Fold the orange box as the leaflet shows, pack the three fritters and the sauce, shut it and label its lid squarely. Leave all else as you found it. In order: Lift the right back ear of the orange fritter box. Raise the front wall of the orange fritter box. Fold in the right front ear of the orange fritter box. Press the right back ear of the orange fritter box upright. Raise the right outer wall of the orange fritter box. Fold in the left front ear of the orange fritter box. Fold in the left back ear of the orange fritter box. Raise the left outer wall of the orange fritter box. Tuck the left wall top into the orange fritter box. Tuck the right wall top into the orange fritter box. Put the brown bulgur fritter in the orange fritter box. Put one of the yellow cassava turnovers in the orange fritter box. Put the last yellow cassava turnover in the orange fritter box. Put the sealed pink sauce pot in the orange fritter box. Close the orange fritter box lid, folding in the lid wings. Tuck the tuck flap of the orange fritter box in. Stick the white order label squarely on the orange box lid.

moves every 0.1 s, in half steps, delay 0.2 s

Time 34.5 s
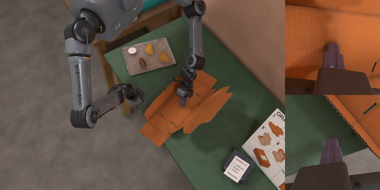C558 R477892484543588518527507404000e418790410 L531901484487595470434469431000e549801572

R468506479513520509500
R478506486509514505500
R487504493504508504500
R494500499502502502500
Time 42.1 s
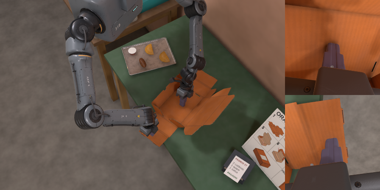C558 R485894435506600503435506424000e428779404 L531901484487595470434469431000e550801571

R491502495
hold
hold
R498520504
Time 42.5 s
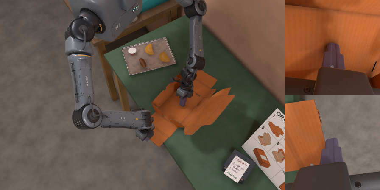C558 R479895430500600500435500424000e427778404 L531901484487595470434469431000e550801571

R501536506
R501536506
R500526504
R500516504
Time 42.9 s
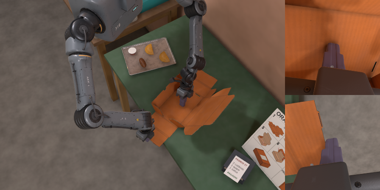C558 R480899431500600500435500424000e428781405 L531901484487595470434469431000e550801571

R501510506
R505506510
R507502513
R507498513
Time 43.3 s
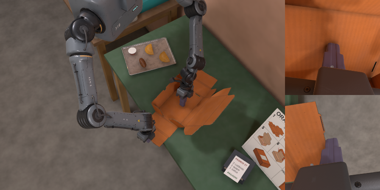C558 R480904432500600500435500424000e430784407 L531901484487595470434469431000e550801571

R508494515504500498500
R510490515509500493500
R510486515517500486500
R512482517524498481500
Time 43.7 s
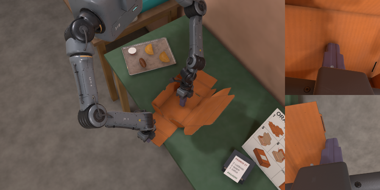C558 R481903432499600499435499424000e431784407 L531901484487595470434469431000e550801571

R512478519528498477500
R512474519530500475500
R514470521530500475500e457478488
R516472522528498475500
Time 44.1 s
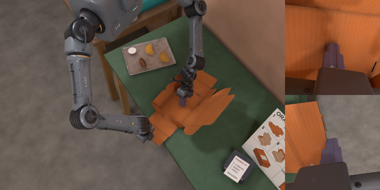C558 R481900433511599513436517425000e422780405 L531901484487595471434470431000e550801571

R517474524528500475500
R519476526528500477500
R521478528526498479500
R521482528516500484500
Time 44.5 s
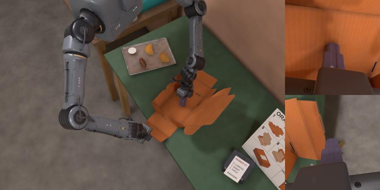C558 R484893436529589534441545433000e412776403 L531901484487595471434470431000e550801571

R519486526507500491500
R523492530
R523500530500500502500
R519516528491500509500
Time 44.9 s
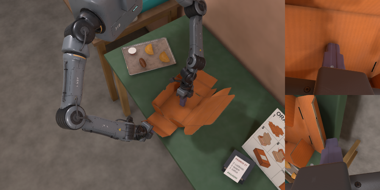C558 R489890442537582543447557438000e412778404 L531901484487595470434469431000e550801571

R521532528484498516500
R514538521478498520500e559520510
R498538504474500523500e557516510
R494532501472500523500e558516512
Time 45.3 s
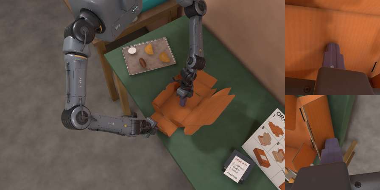C558 R493894446530589535442546433000e420781405 L531901484487595470434469431000e550801571

R496524502474500523500
R498512500483500514500
hold
R498502498498500502500
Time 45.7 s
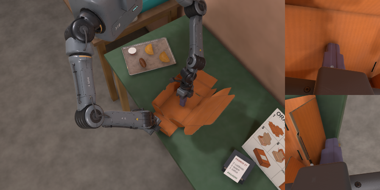C558 R492900446515597517437523426000e430784407 L531901484487595470434469431000e550801571

R498502500
R498502502498500502500
R498508504489500511500
R501514506480500518500
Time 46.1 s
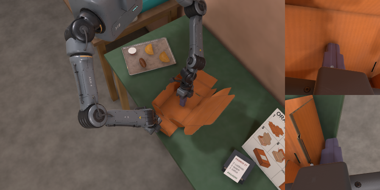C558 R492900446514598516436521426000e431784408 L531901484487595470434469431000e550801571

R505512508478500518500
R505508508483500514500
R507498509498500502500
R505488510511500491500
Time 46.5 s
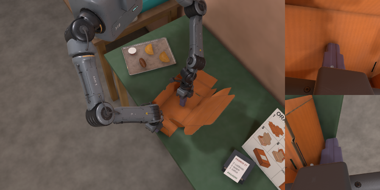C558 R493902446502600503435503424000e441788412 L531901484487595470434469431000e550801571

R507480511520500484500
R507478513524500479500
R510476517528500475500
R512474519530498475500e450482481
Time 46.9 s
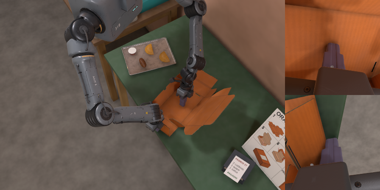C558 R493900447507599509435512425000e436786410 L531901484487595471434470431000e550801571

R514472521528498477500e460484486
R517472524526500477500e463490492
R519474526526500477500
R519476526526500477500
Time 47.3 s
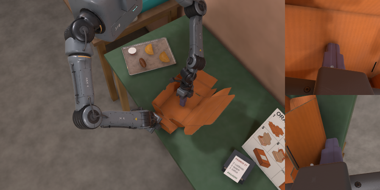C558 R495895449523593528439537430000e425782406 L531901484487595471434470431000e550801571

R521480528528500477500
R521484528528500475500
R521490528528500475500
R523494530526500477500
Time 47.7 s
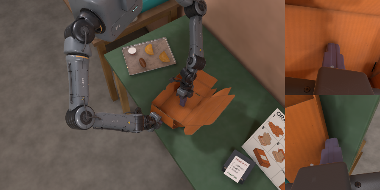C558 R499889453538581545447559439000e418782405 L531901484487595471434470431000e550801571

R523500530522500482500
R521504528520500484500
R512508517513500491500
hold
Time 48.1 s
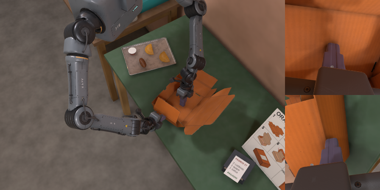C558 R504887460552561560460579454000e417788409 L531901484487595470434469431000e550801571

hold
R496496500496500502500
R494464497487502507500
R491430491477502514500e480440464
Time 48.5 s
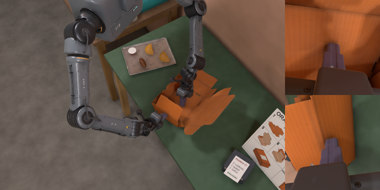C558 R506887461553558562462582457000e417789410 L531901484487595470434469431000e550801571

R493416489472502517500
R498416496470502519500 L492510505
R505424508472502519500 L493474513498500500500
R514436515472502519500 L497432524496500502500
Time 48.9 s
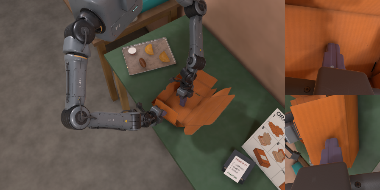C558 R505875460549570552455571446000e414779404 L531901484487595470434469431000e550801571

R529468529470504519500 L505410532494498501500
R546498537470504517500e610514513 L506416540494498501500e531466563
R551522549472502517500 L498440559494498503500
R554538551472502517500 L492460577
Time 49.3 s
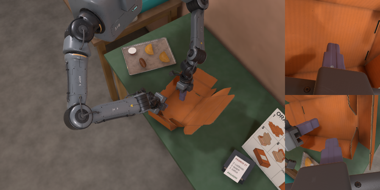C558 R509862464537588530444547432000e429775402 L530887490487594467435467432000e556795584

R550552551474502517500 L488476594496500502500
R543562544477502514500 L488484598494498501500
R534574533487502507500e569534561 L488490598494498501500
R525586526e535534549 L488498596496500502500
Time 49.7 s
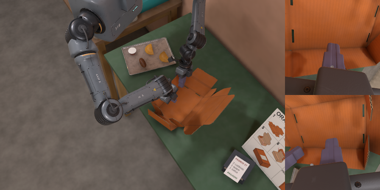C558 R519869473527595513439527426000e451781412 L529879505486593465436464432000e557791599

R518592516e517538544 L491516587494500503500
R513594513500500500500e511540543 L495536583494498501500
R507578507e508532533 L496556579496498500500
R502556502e502522522 L501566570496498500500
